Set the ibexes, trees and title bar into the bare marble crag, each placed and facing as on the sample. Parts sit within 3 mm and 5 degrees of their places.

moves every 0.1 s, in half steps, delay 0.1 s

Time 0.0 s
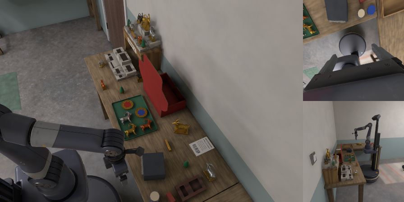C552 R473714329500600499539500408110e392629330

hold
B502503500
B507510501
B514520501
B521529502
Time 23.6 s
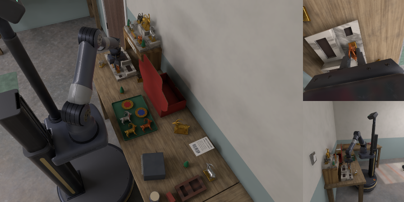C552 R445777536498600506410501457020e430663470

R500502500495500497500
hold
hold
R499498497500500500515
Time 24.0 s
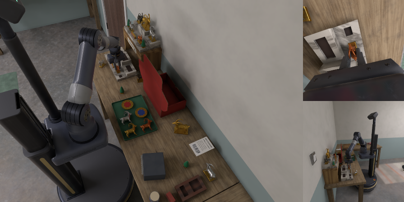C552 R445778537500600501410501457020e430665472

hold
hold
hold
R500494500
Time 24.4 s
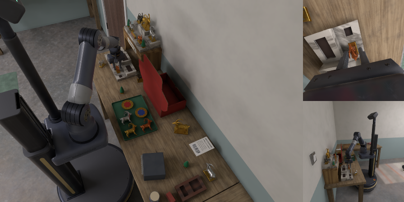C552 R445778537500600501410501457035e430665472

R498476499
R499452497500500500509
R500434496500498500500
R504430493497494501500
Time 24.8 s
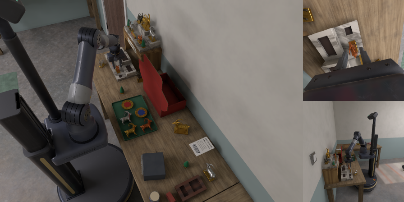C552 R445771537500600501410501457044e429661469

R514450485491482496500
R526472479485470493500
R530486476483462489500
R530492476484460487500
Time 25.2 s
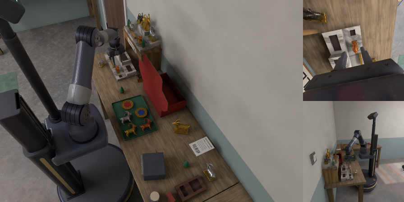C552 R449762534504600494418500443044e429659467

R528498475484460487500
R529498473485460486500
R528498475486460484500
R528496478486460484500
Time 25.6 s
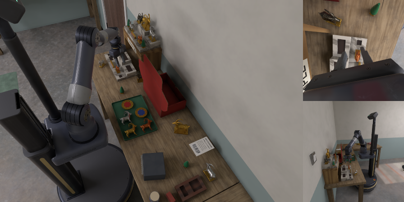C552 R455762529518597485439499420044e428659467

R528496478488460482500
R530498476490460482500
R528498478493460481500
R528496478494460480500
